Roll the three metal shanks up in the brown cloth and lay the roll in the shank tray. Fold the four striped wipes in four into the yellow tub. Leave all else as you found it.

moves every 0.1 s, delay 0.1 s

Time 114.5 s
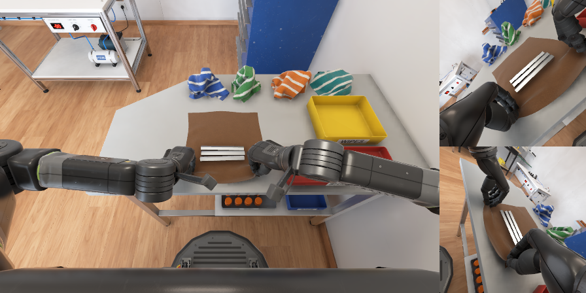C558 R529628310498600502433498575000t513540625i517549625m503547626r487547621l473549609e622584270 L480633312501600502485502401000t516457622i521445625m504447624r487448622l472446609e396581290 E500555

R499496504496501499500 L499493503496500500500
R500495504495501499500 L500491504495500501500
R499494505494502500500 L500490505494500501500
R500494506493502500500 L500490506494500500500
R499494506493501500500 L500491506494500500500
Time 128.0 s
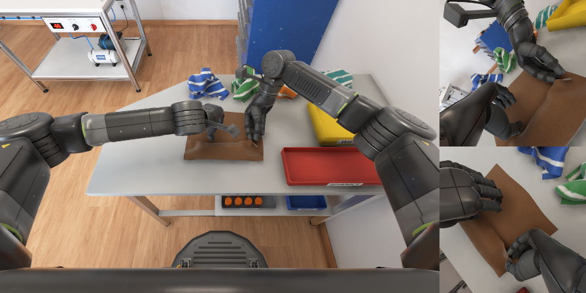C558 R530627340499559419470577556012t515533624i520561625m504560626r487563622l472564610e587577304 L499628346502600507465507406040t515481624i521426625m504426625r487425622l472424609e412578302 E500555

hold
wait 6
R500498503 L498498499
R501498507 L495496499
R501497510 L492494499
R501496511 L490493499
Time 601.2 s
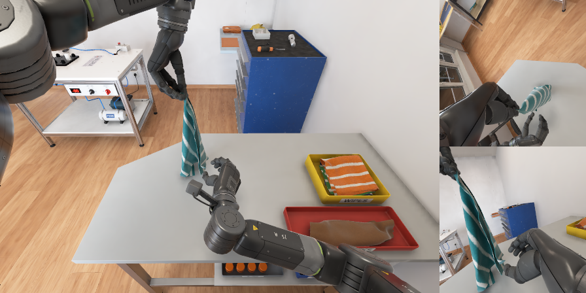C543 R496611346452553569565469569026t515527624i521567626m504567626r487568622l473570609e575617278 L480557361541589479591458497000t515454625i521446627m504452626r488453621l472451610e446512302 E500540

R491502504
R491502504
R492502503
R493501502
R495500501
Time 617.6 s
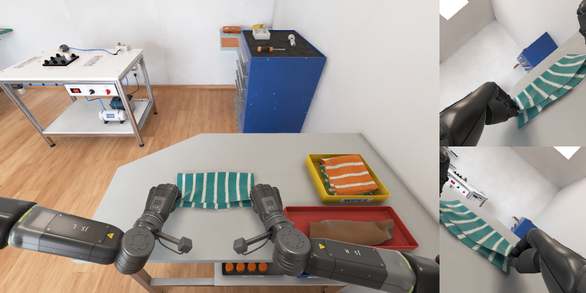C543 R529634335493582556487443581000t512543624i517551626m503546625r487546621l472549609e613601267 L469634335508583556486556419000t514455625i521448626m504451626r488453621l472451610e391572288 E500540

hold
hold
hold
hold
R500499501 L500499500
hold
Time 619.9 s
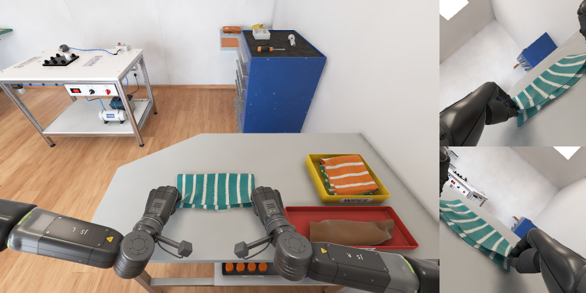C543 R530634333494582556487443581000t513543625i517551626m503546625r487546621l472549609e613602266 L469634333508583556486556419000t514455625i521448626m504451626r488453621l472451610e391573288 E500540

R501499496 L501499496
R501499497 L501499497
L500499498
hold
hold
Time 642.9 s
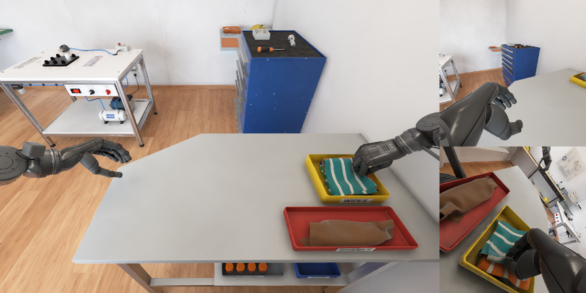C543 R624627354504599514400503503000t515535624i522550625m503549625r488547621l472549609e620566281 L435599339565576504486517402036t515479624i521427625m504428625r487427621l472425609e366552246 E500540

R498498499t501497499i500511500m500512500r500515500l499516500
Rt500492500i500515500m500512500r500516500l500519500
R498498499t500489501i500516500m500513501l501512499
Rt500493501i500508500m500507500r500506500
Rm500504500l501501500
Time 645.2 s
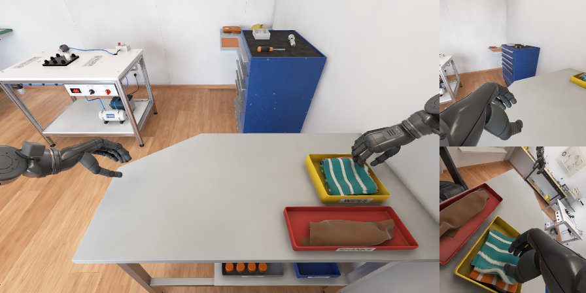C543 R620612353506599509400506505024t515527624i521566625m504567625r487567622l473569609e624559278 L435599339565576504486517402036t515479624i521427625m504428625r487427621l472425609e366552245 E500540

R491481496498503500500
R489483496497504500500
R486486495495505501500
R484487495493507502500
R482488495492509502500
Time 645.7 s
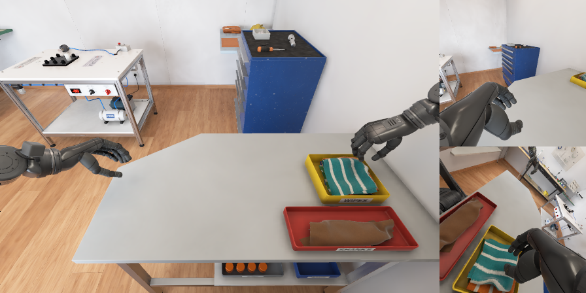C543 R615604351507600502401506512024t515527624i521566625m504567625r487567622l473569609e626556275 L435599339565576504486517402036t515479624i521427625m504428625r487427621l472425609e366552246 E500540

R480489495491510503500e500494500
R479489494490512504500
R478489494490513504500
R478491493489513505500
R478492493490513505500
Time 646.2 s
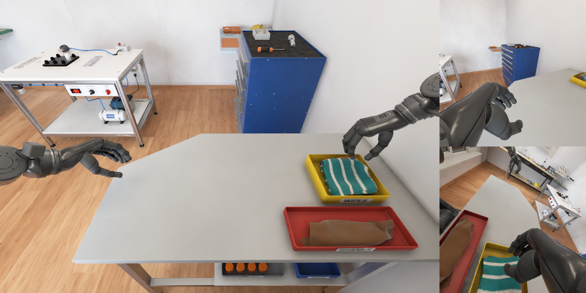C543 R604599348500599485405505531024t515527624i521566625m504567625r487567622l473569609e626554275 L435599339565576504486517402036t515479624i521427625m504428625r487427621l472425609e366552246 E500540

R479493493490513506500
R481493493491512506500
R482494493492512506500
R482495492492512506500
R483496491493511506500
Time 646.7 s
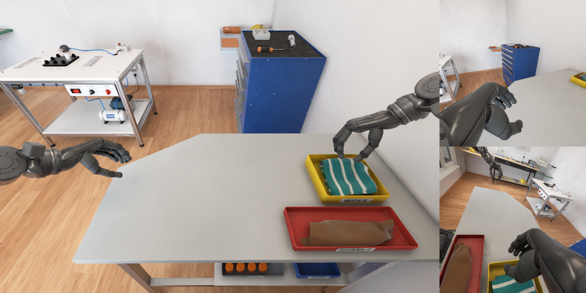C543 R594596344486595471413502549024t515527624i521566625m504567625r487567622l473569609e628554273 L435599339565575504486517402036t515479624i521427625m504428625r487427621l472425609e366552246 E500540

R483496491494511507500
R483496490494512507500
R483496489493513508500
R483496489494513508500e509498482
R483496489495513508500
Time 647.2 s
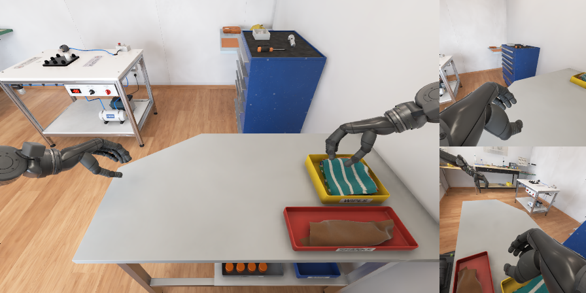C543 R584594339466587464426499568024t515527624i521566625m504567625r487567622l473569609e631556267 L435599339565575504486517402036t515479624i521427625m504428625r487427621l472425609e366552246 E500540

R483496489495512508500
R484498489495511508500
R486498490496511507500
R488498491497510506500
R489498491498509506500
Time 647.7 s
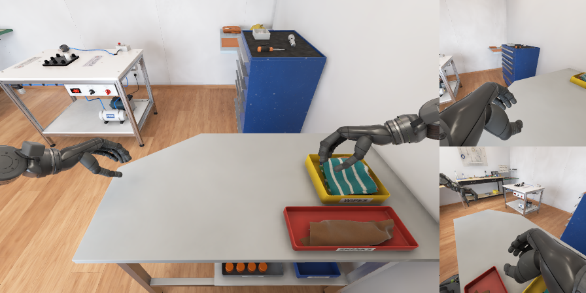C543 R575592334449579467442497581024t515527624i521566625m504567625r487567622l473569609e635555258 L435599339565575504486517402036t515479624i521427625m504428625r487427621l472425609e366552246 E500540

R490499492498507505500
R492499494499506504500
R495499496499504503500
hold
hold
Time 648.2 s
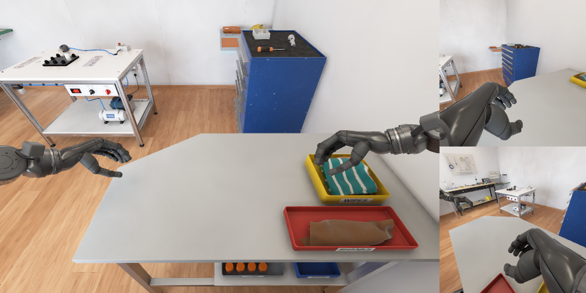C543 R571591331440574471451495587024t515527624i521566625m504567625r487567622l473569609e637556252 L435599339565575504486517402036t515479624i521427625m504428625r487427621l472425609e366552246 E500540

hold
hold
hold
R500500500
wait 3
R503500502501498498500t500496500i500504500m500504500r500504500l500504500
R506500504502496497500t500490500i500510500m500509500r500510500l500510500
R508500507503495496500t500485500i500514500m500514500r500514500l500514500
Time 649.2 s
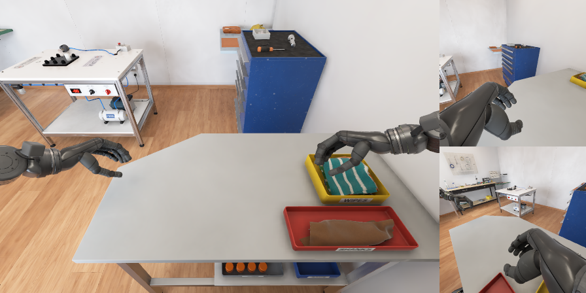C543 R572592332441575470450495586028t515525624i521568625m504569625r487569622l473571610e637556252 L435599339565575504486517402036t515479624i521427625m504428625r487427621l472425609e366552246 E500540

R510501508503494494500t500483500i500517500m500517500r500516500l500516499
R512502509503492493500m500512500r500512500
R514503510504491493500
R515504511505491492500
R516504512506490492500l500501500
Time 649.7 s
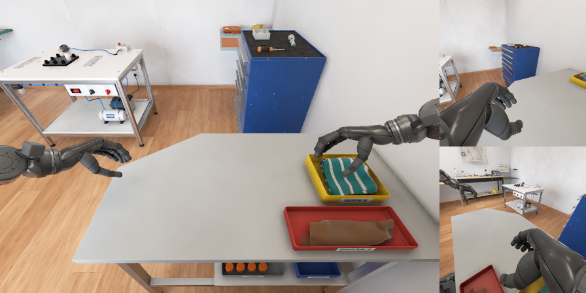C543 R578594336453583468439496579065t515507624i521587625m504587625r487588622l472589609e635556258 L435599339565576504486517402036t515479624i521427625m504428625r487427621l472425609e366552246 E500540

R517504512507489492500
R518505513507489491500
R518506513508488491500
R517506513508488492500
R517506512508489493500
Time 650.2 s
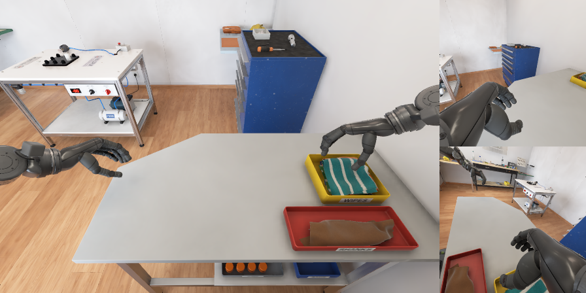C543 R588597343473592472424497565066t515506624i521587625m504587625r487588622l472590609e631556266 L435599339565576504486517402036t515479624i521427625m504428625r487427621l472425609e366552245 E500540

R517506512508489493500e493497512
R517507512509489493500
R517507512509489494500
R517509512509489494500
R518511513510488494500
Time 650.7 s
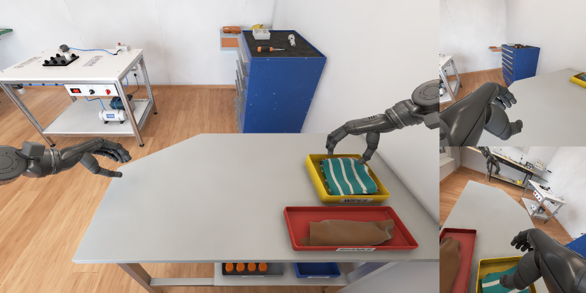C543 R597601350488598482412498548066t515506624i521587625m504587625r487588622l472590609e628556273 L435599339565576504486517402036t515479624i521427625m504428625r487427621l472425609e366552245 E500540

R519513514511487494500
R520514514512486495500
R520514514512486495500
R519515513512487496500
R517515512511488497500
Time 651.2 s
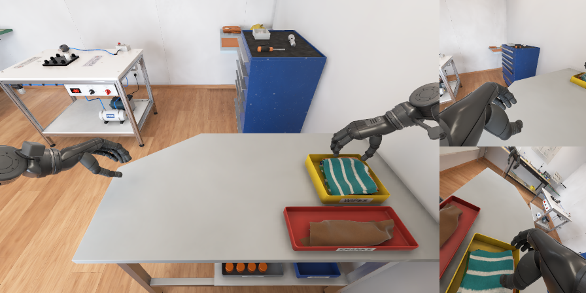C543 R606608357498600498404499528066t515506624i521587625m504587625r487588622l472590609e623558279 L435599339565576504486517402036t515479624i521427625m504428625r487427621l472425609e366552245 E500540

R516515511510490498500
R512514509507492498500
R509513506505494498500
R504511503503497499500
R503510501
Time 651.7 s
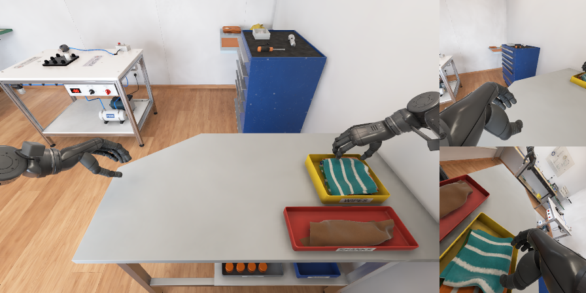C543 R614616363501599513401500511066t515506624i521587625m504587625r487588622l472590609e618562284 L435599339565576504486517402036t515479624i521427625m504428625r487427621l472425609e366552245 E500540

R501509500
R500510500
R500510500
R500510500
R501510500
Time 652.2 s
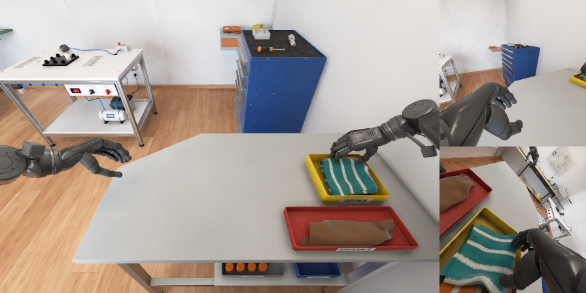C543 R614622364501599514401500512066t515506624i521587625m504587625r487588622l472590609e617564286 L435599339565576504486517402036t515479624i521427625m504428625r487427621l472425609e366552245 E500540

R501509500
R500509499
R500508499
R500508500
R500506500
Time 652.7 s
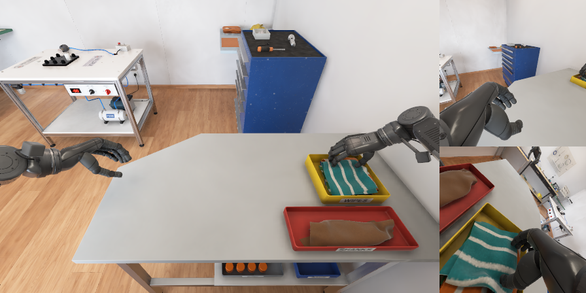C543 R615627364501599514401500512066t515506624i521587625m504587625r487588622l472590609e615567287 L435599339565576504486517402036t515479624i521427625m504428625r487427621l472425609e366552245 E500540

R500506499
R501505499
R501504500
R500502500
hold
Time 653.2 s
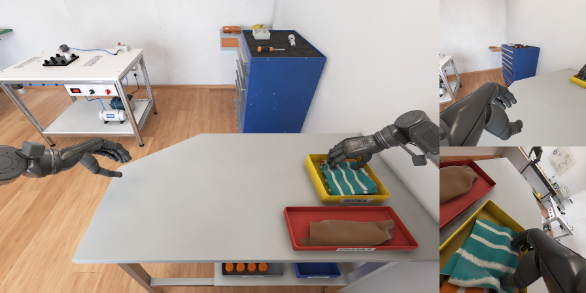C543 R615630364501599514401500512066t515507624i521587625m504587625r487588622l472590609e613568288 L435599339565575504486517402036t515479624i521427625m504428625r487427621l472425609e366552245 E500540

hold
hold
Rt500499500
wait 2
R500499498
hold
R501499499
hold
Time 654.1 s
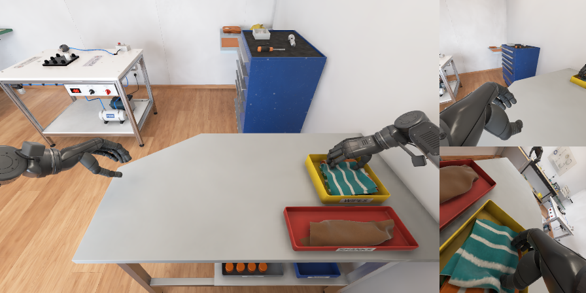C543 R615630364501599514401500512066t515506624i521587625m504587625r487588622l472590609e614569288 L435599339565575504486517402036t515479624i521427625m504428625r487427621l472425609e366552245 E500540

hold
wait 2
R500497499
R500494499
R500490499e504492498
R500488498
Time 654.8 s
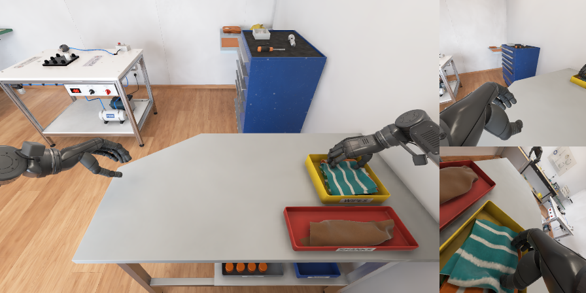C543 R615629364501599514401500512066t515506624i521587625m504587625r487588622l472590609e614568288 L435599339565575504486517402036t515479624i521427625m504428625r487427621l472425609e366552245 E500540

R500487498
R499486498
R499484498
R499483498
R499483498
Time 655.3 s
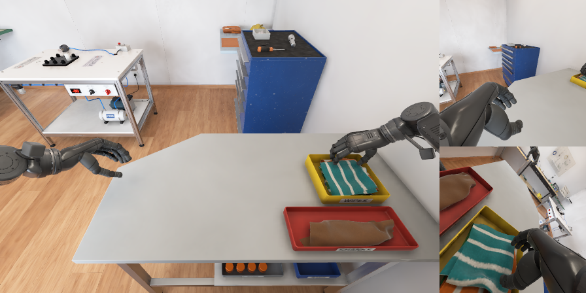C543 R614622363501599514401500512066t515506624i521587625m504587625r487588622l472590609e616565286 L435599339565575504486517402036t515479624i521427625m504428625r487427621l472425609e366552245 E500540

R499484498
R497483496499501500500
R493482495497503501500
R489481492494506501500
R485480490492509502500
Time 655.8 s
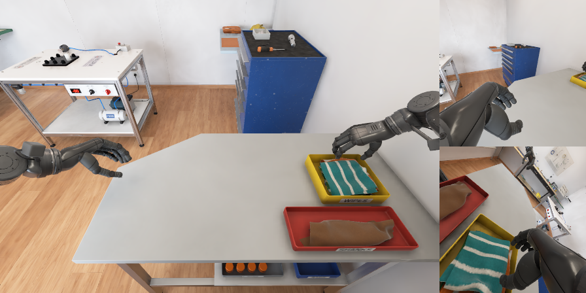C543 R612614362501599511401500515066t515506624i521587625m504587625r487588622l472590609e619561283 L435599339565575504486517402036t515479624i521427625m504428625r487427621l472425609e366552245 E500540

R481479488491511502500
R479479487490513503500
R477480485488514504500e509490489
R476481485488514505500e508490489
R475482485489514506500
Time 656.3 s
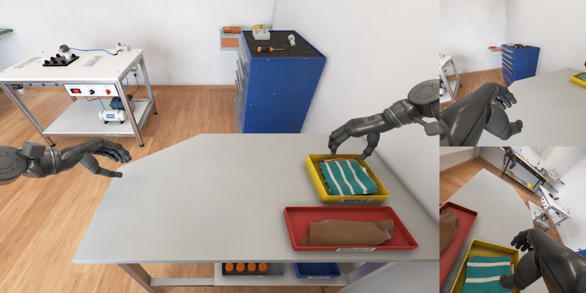C543 R602604355497600493406500535066t515506624i521587625m504587625r487588622l472590609e624557278 L435599339565575504486517402036t515479624i521427625m504428625r487427621l472425609e366552246 E500540

R475484485489514506500
R477487485490513506500
R477490487491512507500
R477492487491511507500
R476493487492511507500
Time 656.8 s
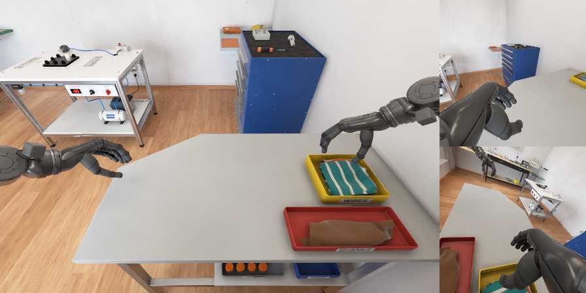C543 R590598349485597479416498554066t515506624i521587625m504587625r487588622l472590609e628555272 L435600339565575504486517402036t515479624i521427625m504428625r487427621l472425609e366552246 E500540

R475493486492512508500
R473494486492512508500
R472494485493512509500
R471494485494512509500
R472495486494512509500e506498488
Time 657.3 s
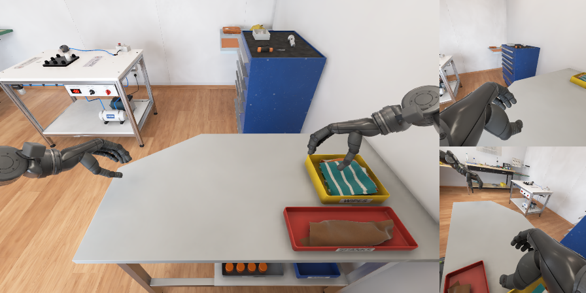C543 R575595341465589471431496572067t515506624i521587625m504587625r487588622l472590609e631556266 L435600339565575504486517402036t515479624i521427625m504428625r487427621l472425609e366552246 E500540

R472495486494511509500
R474496487495510509500
R475497487495510509500
R477497489496509508500
R480498490497508507500
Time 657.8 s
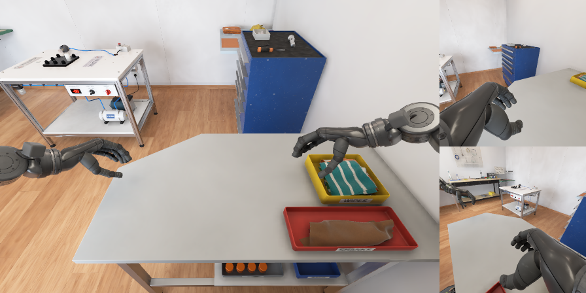C543 R562593335448580471445494583067t515506624i521587625m504587625r487588622l472590609e634556260 L435600339565575504486517402036t515479624i521427625m504428625r487427621l472425609e366552246 E500540

R484498491498506505500
R487499493498504504500
R493499496499502503500
hold
hold
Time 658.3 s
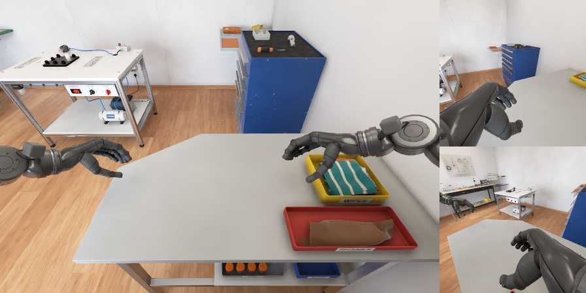C543 R553592332438574473454493588067t515506624i521587625m504587625r487588622l472590609e635556257 L435600339565575504486517402036t515479624i521427625m504428625r487427621l472425609e366552246 E500540

hold
hold
R500500501
hold
hold
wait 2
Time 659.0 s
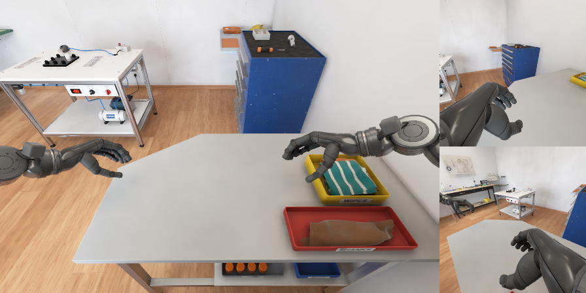C543 R553592332438574473454493588067t515506624i521587625m504587625r487588622l472590609e635557257 L435600339565575504486517402036t515479624i521427625m504428625r487427621l472425609e366552246 E500540

hold
hold
hold
hold
hold
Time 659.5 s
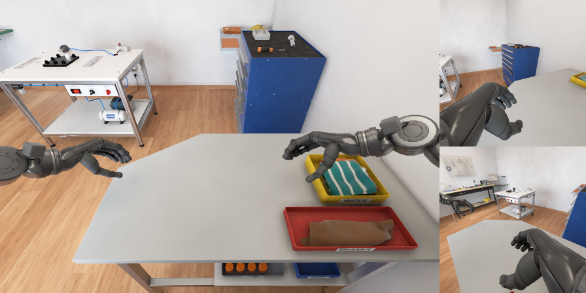C543 R553592332438574473454493588067t515506624i521587625m504587625r487588622l472590609e635557257 L435600339565575504486517402036t515479624i521427625m504428625r487427621l472425609e366552246 E500540

hold
hold
hold
hold
hold
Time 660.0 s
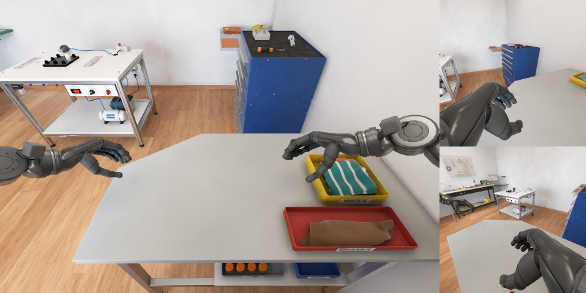C543 R553592332438574473454493588067t515506624i521587625m504587625r487588622l472590609e635557257 L435600339565575504486517402036t515479624i521427625m504428625r487427621l472425609e366552246 E500540

done
